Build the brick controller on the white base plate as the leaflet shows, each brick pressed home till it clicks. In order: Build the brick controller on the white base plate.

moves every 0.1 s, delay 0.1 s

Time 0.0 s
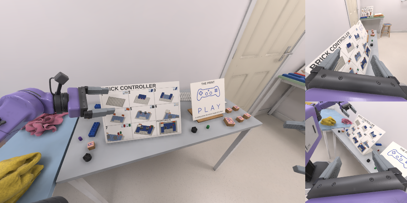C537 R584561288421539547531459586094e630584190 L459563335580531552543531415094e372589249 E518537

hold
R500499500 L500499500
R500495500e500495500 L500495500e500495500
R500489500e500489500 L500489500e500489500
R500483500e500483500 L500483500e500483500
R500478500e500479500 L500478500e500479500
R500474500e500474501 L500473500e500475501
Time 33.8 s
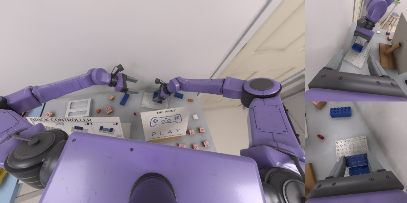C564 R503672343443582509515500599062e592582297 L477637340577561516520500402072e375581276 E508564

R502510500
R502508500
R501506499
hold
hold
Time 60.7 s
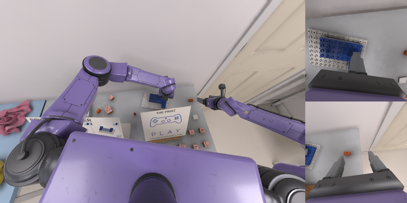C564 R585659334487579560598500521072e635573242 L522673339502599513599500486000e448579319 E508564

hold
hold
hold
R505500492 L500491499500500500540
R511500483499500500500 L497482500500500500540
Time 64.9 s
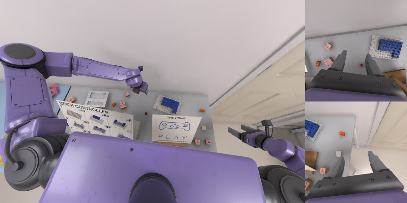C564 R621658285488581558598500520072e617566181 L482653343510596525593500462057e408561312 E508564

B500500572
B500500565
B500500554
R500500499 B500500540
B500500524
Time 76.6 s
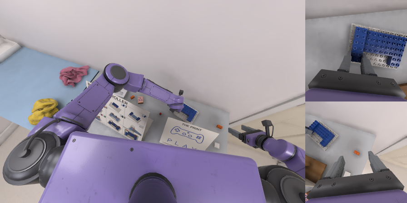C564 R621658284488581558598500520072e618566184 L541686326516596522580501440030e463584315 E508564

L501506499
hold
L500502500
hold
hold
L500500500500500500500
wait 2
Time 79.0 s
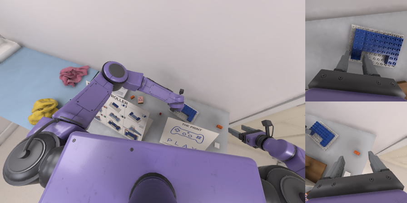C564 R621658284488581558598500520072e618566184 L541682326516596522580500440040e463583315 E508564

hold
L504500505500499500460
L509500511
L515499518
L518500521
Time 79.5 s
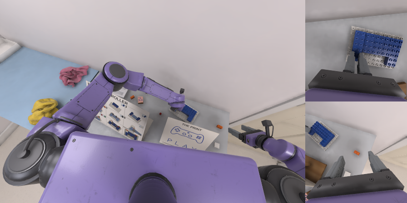C564 R621658284488581558598500520072e618566184 L543682327516596522580500441000e464583315 E508564

L516501519
L511504514
L505507507
L501510503
L499510500500500500500
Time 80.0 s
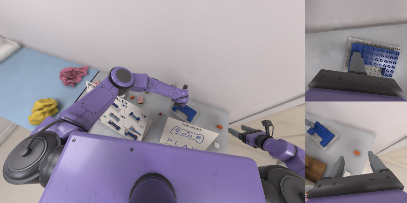C564 R621658284488581558598500520072e618566184 L548683334516596522581500441000e468587312 E508564

L498513500
L497514500
L497516499
L496516499
L496516499
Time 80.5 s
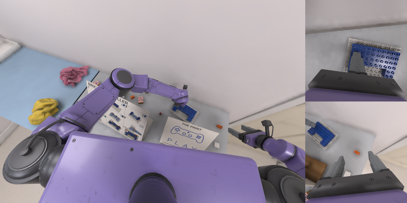C564 R621658285488581558598500520072e618566185 L549684335517596523580500441000e469588313 E508564

hold
L497514499
L498504500
L500494500
L500492501
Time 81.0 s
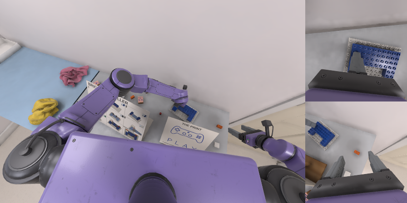C564 R621658285488581558598500520072e618566185 L549684335517596523581500441000e469588313 E508564

L501491501
hold
L500498499
hold
R500500499500500500485 L500499500500500500540
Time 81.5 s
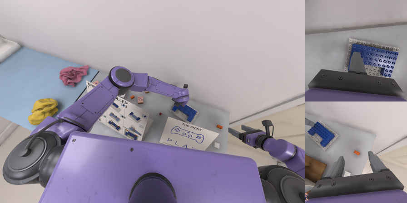C564 R621658284488581558598500520072e618566184 L549682335516596522581500441000e469586313 E508564

R501500491 L499490501500500500540
R500500484500499500500 L496480502500500500540
R488499492500496500500 L482472507500499500527
R473498510501493500500 L466472512500497500500
R461497532501491500500 L451477519501496499500
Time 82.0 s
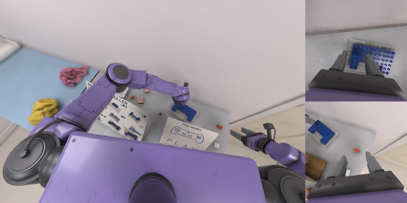C564 R621658281488581558598500522057e615566181 L547677335516596522581500441058e466582314 E508564

R457497545501491500500 L443484523500495499500
R457497551500490501500 L439488524500495500500
R457497551501490501500 L438489524500495500500
R457497549501490500500 L439489523500495500500
R456497548501491500500 L439489524500495500500
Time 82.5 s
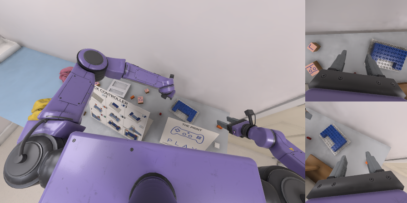C564 R603657298479580556594500535057e626570196 L523668344515596524584500447058e444572319 E508564

R452499544501492500500 L438489523500494500500
R448501540501493501500 L438489524501494500500
R443504532501495500500 L438489524501495500500
R440505526501496500500 L438489523500495500500
R438507521501497500500 L438488523500493500500
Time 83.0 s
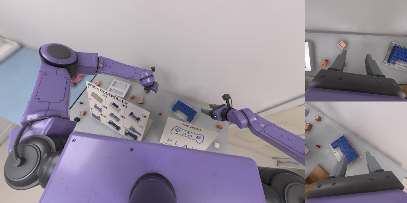C564 R581657316472579554589500546057e635575223 L497663354514595526589500453058e421566317 E508564

R438508519501497501500e494507569 L438488522500491500500
R437509518501497501500e489511567 L438487521501488500500
R437508519501497501500e482515566 L438486520501485500500
R437508519501497501500e477516564 L438485518501481500500
R438508519500497501500e471517561 L437484518501479500500
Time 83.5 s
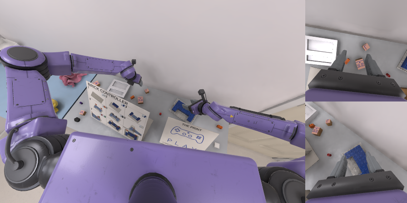C564 R554661325469579553586500551057e632578253 L469658363511595529594499467058e402563308 E508564

R437508518500497501500e466518557 L436484518502478500500
R437508518500497500500e461518554 L436485518502478501500
R437508518501497500500 L436484518502477501500
R438508519501497500500 L436485517501477501500
R438508519501497501500 L436486515501477501500
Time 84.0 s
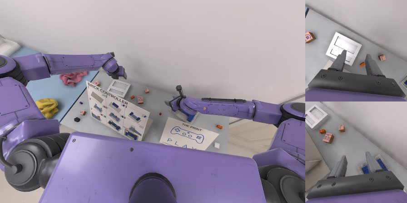C564 R526664333466578552584500555057e616586279 L441651371501594533600500499058e390561298 E508564

R438508519 L436487514502478501500
R438508519501497500500 L434491508502478501500
R439508519501497500500 L433495502503478501500
R439508519501497500500 L432501495503479501500
R439508518500497501500 L433504491503480502500
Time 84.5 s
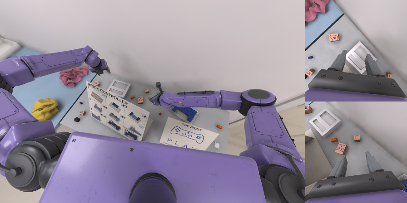C564 R498668341463577552581500558057e593592294 L412646375489594534595500533058e382561289 E508564

R438508518500497501500 L433507488503480502500
R439508519500497500500 L434507488503480502500
R441508519501497500500 L434508487502480502500
R445508518501497500500 L435508485502480503500
R454506515 L441510476503481504500
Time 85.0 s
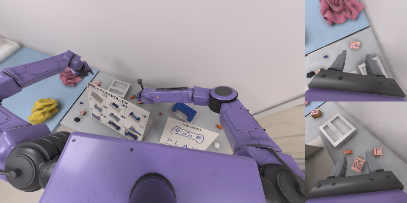C564 R471672349461577550579500562057e567597299 L383649370477592532580499560058e375566278 E508564

R466505511501498501500 L451514465505484505500
R482502507 L468518453506488506500
R494501503 L483521445506493506500
R501500502500500500500 L494522441506496507500
L499521440506497507500
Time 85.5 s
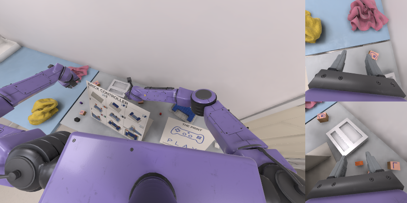C564 R457673353459576550577500564057e552599297 L364655354463588532565500576058e370575260 E508564

L500521439506497507500
L500522439505497507500
L499522439505497508500
L499522440505497508500
L499521442505498507500
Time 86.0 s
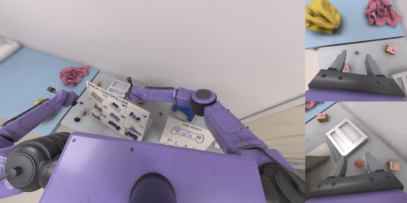C564 R457674353459577549577500564057e552599297 L364665327453580537562500579058e371586233 E508564

L500520445505498506500
L500517454504498505500
L500513465503498505500
L500507480502499503500
hold
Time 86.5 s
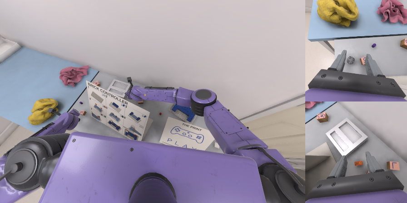C564 R457673353459577549577500564057e552599298 L364673305445573541559500581058e379588214 E508564

L500501498
hold
hold
R500506500501500501500
R500512501503500502500
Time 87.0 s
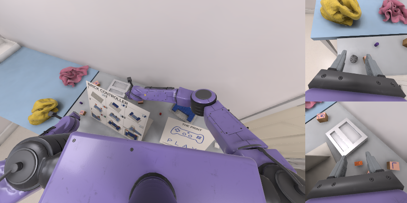C564 R457674353459577549577500564057e552599297 L364674303444572541559500581058e380589212 E508564

R499521501504500503500
R499525501504500503500
R499527500503500502500
R500525500
R500520500502499501500
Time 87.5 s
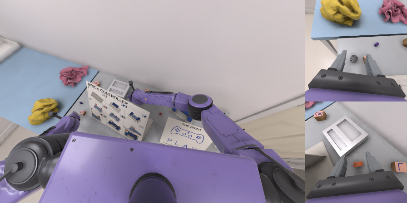C564 R456682354456573553577500564057e550605294 L364674303444572541559500581058e380589212 E508564

R501515500
R500509500
R500504500500500500500
hold
hold
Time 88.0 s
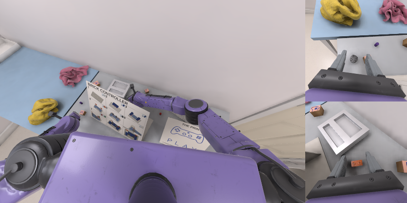C564 R456688354455572554577500564057e547609291 L364674303444572541559500581058e380589212 E508564

hold
R500499500500500500460
R500499500500500500460
R500500500500500500460
R500500500500500500490
R501498500500500500490
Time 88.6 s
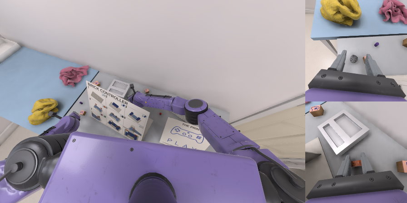C564 R456688354455572554577500564030e547609291 L364674303444572541559500581058e380589212 E508564

R501490499500501500490
R505481500500502500500
R518474501499507499500
R534472502497513499500e534486513
R547476501497518498500e540488510
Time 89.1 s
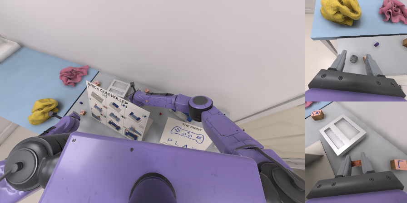C564 R460682354458572555579499561030e551607294 L364674303444572541559500581058e380589212 E508564

R555483500497521498500
R558490499498522499500
R560494498499523499500
R560497497500523500500
R560498496501523500500
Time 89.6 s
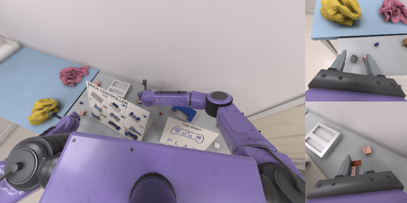C564 R483675354478575563594500533030e568602297 L364674303444572541559500581058e380589212 E508564

R560499496501523500500
R560499495501523500500
R560499495501523499500
R560499495501523499500
R560499495501523499500
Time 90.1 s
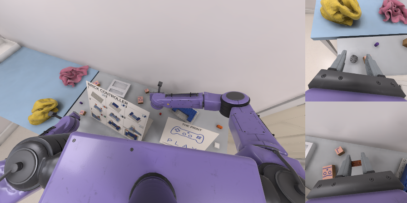C564 R509674352500574568600500500030e582600295 L364674303444572541559500581058e380589212 E508564

R560500494500523500500
R560499494501523500500
R561499494501523499500
R561499494501523499500
R559499493500523499500
